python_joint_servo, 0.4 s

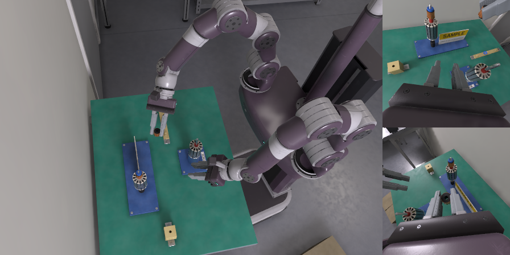R joints 10 17 25 105 82 44 45, 507 -111 220, 43 63 -65, 83 -56 1, 23. L joints -6 -8 59 110 132 36 18, 432 54 167, 59 -50 -64, -65 -76 1, 30. Torso joints 683. Base. Camera 696 417 1225, -26 -43 -86, -91 40 8
right.servo_j([0.174, 0.292, 0.436, 1.829, 1.432, 0.773, 0.786])
right.gripper.move(0.023)
left.servo_j([-0.097, -0.140, 1.032, 1.928, 2.305, 0.636, 0.316])
left.gripper.move(0.030)
torso.move(0.683)
base.move(0.000, 0.000, 0.000)

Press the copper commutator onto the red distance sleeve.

right.servo_j([0.206, -0.031, 0.577, 2.172, 1.571, 0.762, 0.572])
right.gripper.move(0.000)
left.servo_j([-0.098, -0.140, 1.033, 1.927, 2.309, 0.635, 0.314])
